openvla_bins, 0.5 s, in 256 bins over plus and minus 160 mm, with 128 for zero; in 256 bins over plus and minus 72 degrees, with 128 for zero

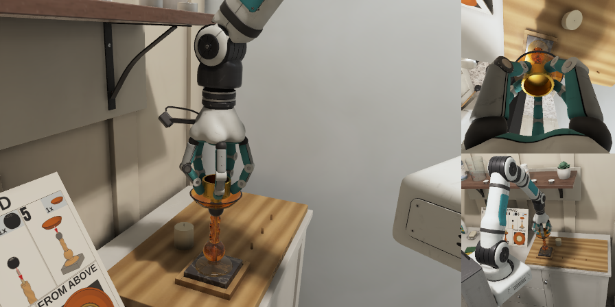R -27 58 729, -4 95 30, 89 -10 44, 48, tips 0 -32 147, 30 -10 146, 18 26 147, -19 27 147, -31 -11 147. Camera 502, 4 -95 -30

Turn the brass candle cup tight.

128 129 128 125 196 150 81 128 119 132 138 125 132 136 138 133 122 138 132 116 124 132
